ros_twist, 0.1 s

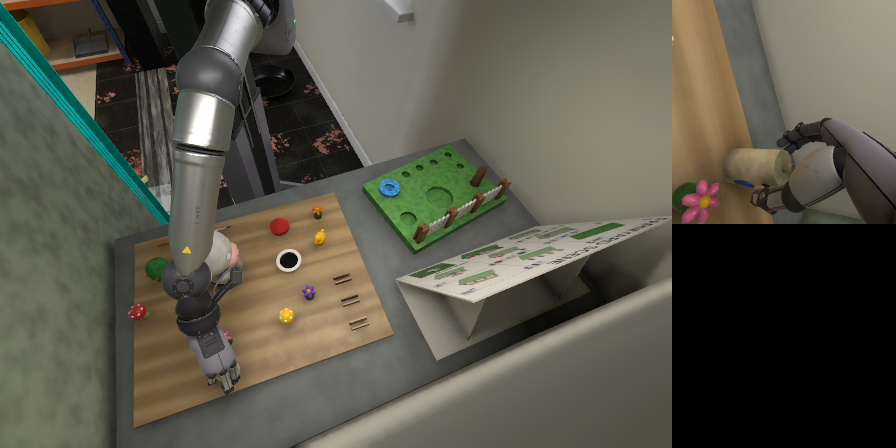R 168 -763 76, -22 -23 -95, 73 -68 0, 52, tips 12 7 105, 20 72 105, 6 72 105, -9 34 56. Base. Camera 387 -808 702, -9 53 -84, 98 19 1

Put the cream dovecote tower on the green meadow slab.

twist: {linear: {x: 0.000, y: 0.000, z: 0.000}, angular: {x: 0.00, y: 0.00, z: 0.00}}
gripper: {position: 0.052}
thumb: {thumb_x: 0.000, thumb_y: 0.000, thumb_z: 0.000}
index: {index_x: 0.000, index_y: 0.000, index_z: 0.000}
middle: {middle_x: 0.000, middle_y: 0.000, middle_z: 0.000}
ring: {ring_x: 0.000, ring_y: 0.000, ring_z: 0.000}
cmd_vel: {linear: {x: 0.000, y: 0.000}, angular: {z: 0.00}}
